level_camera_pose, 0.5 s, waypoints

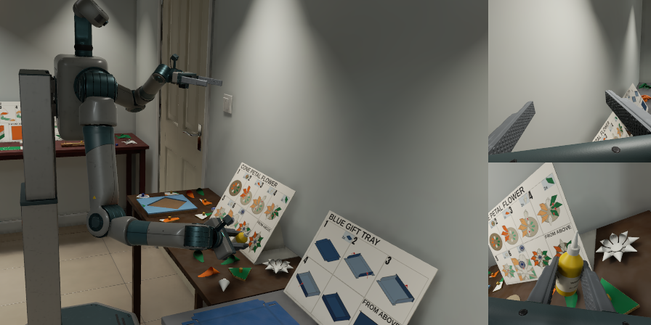R 33 645 1434, 52 36 77, 47 64 -61, 37. L -128 165 1983, 91 7 -41, -41 -3 -91, 128. Camera 758, 2 25 97, 100 -7 0
R508661608552536577547564439037 L468541746591507459459497409128

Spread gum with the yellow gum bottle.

R488660637534539585468590471028
